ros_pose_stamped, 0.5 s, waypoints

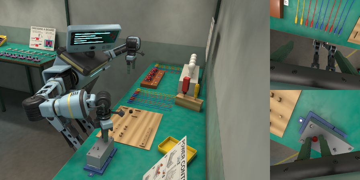R 458 -478 98, 0 0 -100, 69 -72 0, 23. L 364 208 211, 1 0 -100, 0 -100 0, 110. Base. Camera 806 -1174 732, -25 87 -43, 95 30 4
right_pose: {position: {x: 0.4579, y: -0.4779, z: 0.0978}, orientation: {x: -0.928, y: -0.373, z: -0.001, w: 0.001}}
right_gripper: {position: 0.0225}
left_pose: {position: {x: 0.3641, y: 0.2080, z: 0.2109}, orientation: {x: -1.000, y: -0.001, z: -0.004, w: 0.002}}
left_gripper: {position: 0.1100}
base: {forward: 0.0000, left: 0.0000, turn_left: 0.000}

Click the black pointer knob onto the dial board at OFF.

right_pose: {position: {x: 0.4575, y: -0.4352, z: 0.1172}, orientation: {x: -0.952, y: -0.306, z: -0.001, w: 0.001}}
right_gripper: {position: 0.0255}
left_pose: {position: {x: 0.3640, y: 0.2080, z: 0.2108}, orientation: {x: -1.000, y: -0.001, z: -0.004, w: 0.002}}
